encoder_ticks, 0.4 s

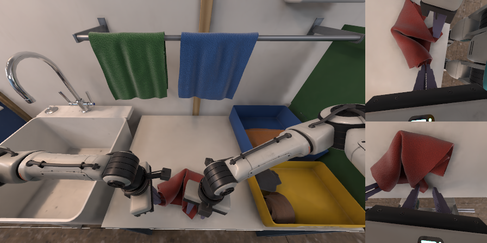R joints 82 26 -117 128 68 -61 121, 232 -49 802, -12 15 -98, -27 -96 -12, 44. L joints 62 42 -91 135 62 -82 17, 265 95 834, -2 -15 -99, -97 -24 5, 4. Torso joints 386. Base. Head 0 45. Camera 151 0 1358, 71 0 -71, 0 -100 0
2977,2345,715,3503,2824,1355,3429,44,2753,2531,1014,3581,2753,1118,2237,4,386,0,0,2048,2048,2561

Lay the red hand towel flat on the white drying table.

2969,2343,711,3496,2814,1358,3428,39,2753,2531,1014,3580,2753,1119,2235,4,386,0,0,2048,2049,2561
